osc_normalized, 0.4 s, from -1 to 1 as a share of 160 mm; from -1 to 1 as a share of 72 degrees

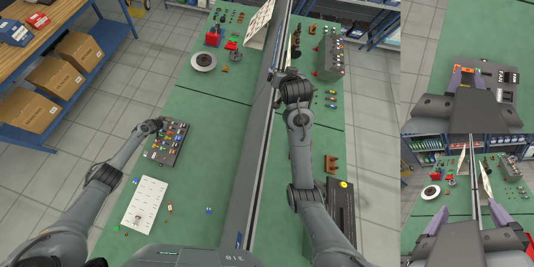R 684 -314 511, 85 -19 -49, -16 -98 9, 94. L 642 260 80, 57 -16 -81, -26 -96 0, 28. Base. Camera 216 3 973, 36 2 -93, 6 -100 0

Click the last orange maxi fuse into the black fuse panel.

[0.000, 0.000, 0.000, 0.000, 0.000, 0.000, -1.00, -0.034, 0.006, -0.103, 0.000, 0.000, 0.000, 1.00, 0.000, 0.000, 0.000]
